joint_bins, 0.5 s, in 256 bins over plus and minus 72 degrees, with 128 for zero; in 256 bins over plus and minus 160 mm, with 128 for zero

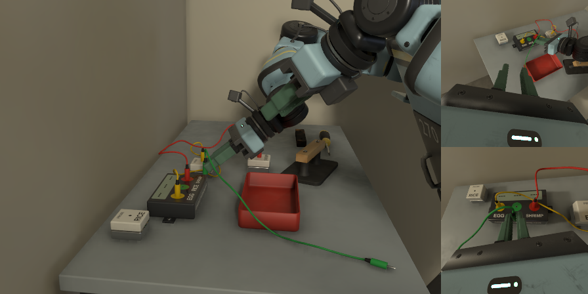R joints 127 13 -113 104 -139 68 101, 589 12 91, 78 12 -62, 16 -99 1, 10. L joints 98 78 -43 126 -82 69 11, 465 283 272, 57 -48 -67, -64 -77 1, 26. Torso joints 420. Base. Camera 505 908 400, 7 -96 -29, -100 -7 1

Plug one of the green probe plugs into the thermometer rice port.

124 125 128 110 129 118 119 0 128 128 128 128 128 128 128 59 128 128 128 128
